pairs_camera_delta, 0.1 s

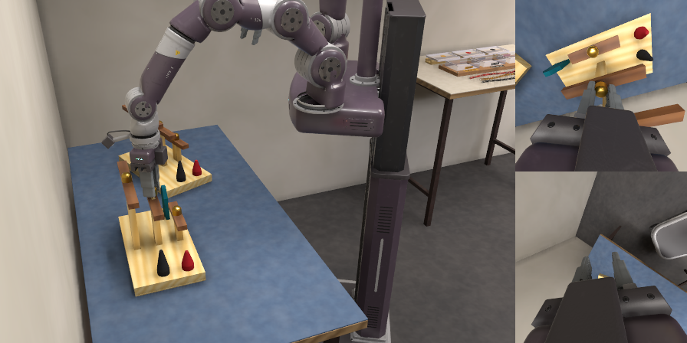R -29 -485 1890, -23 71 67, 83 51 -25, 40. L -262 43 1289, 1 88 48, -17 48 -86, 24. Base. Camera 845, -1 -88 -48

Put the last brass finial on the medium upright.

R: position x=+0 y=+0 z=+0 rotation rx=-0.1 ry=+0.0 rz=+0.0 | L: position x=+0 y=+5 z=+2 grip=-10 | base forward=+0 left=+0 turn_left=+0.0
